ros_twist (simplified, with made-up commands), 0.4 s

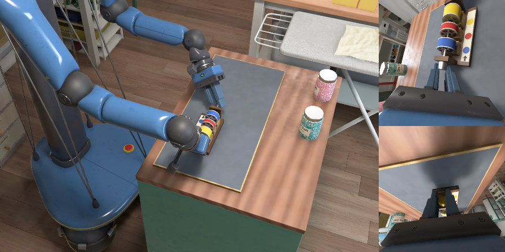R 550 -59 54, -8 50 -86, -98 -18 -2, 20. L 516 134 56, 65 -39 -65, -74 -15 -65, 18. Base. Camera 974 -796 1069, -36 58 -73, 85 52 0

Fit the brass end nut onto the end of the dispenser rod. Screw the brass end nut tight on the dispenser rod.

right_twist: {linear: {x: -0.003, y: -0.001, z: 0.003}, angular: {x: -0.16, y: 0.86, z: -0.01}}
right_gripper: {position: 0.012}
left_twist: {linear: {x: -0.001, y: 0.001, z: 0.003}, angular: {x: 0.14, y: -0.78, z: 0.00}}
left_gripper: {position: 0.010}
cmd_vel: {linear: {x: 0.000, y: 0.000}, angular: {z: 0.000}}
